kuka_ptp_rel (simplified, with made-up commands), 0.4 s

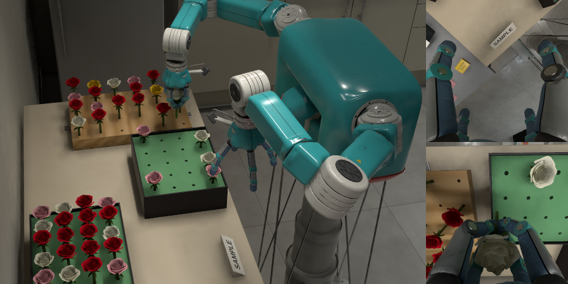R joints 62 69 -58 120 87 -91 21, 394 -281 151, 0 0 -100, 74 67 0, 2, tips 0 -7 123, 7 0 123, 0 8 124, -8 0 123. L joints 86 68 -55 123 -69 101 -13, 350 228 305, 0 0 -100, 0 -100 0, 126, tips 0 73 123, 73 0 123, 0 -73 123, -73 0 123. Torso joints 510. Base. Camera 752 1315 1259, -23 -76 -61, -96 26 3

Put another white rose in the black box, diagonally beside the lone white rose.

R: PTP_REL {A1 -1.75, A2 -3.93, A3 -2.43, A4 -0.32, A5 -4.48, A6 1.55, A7 2.64}
R: GRIP(0.0)
L: PTP_REL {A1 -0.04, A2 0.03, A3 0.00, A4 -0.02, A5 -0.02, A6 -0.01, A7 -0.06}
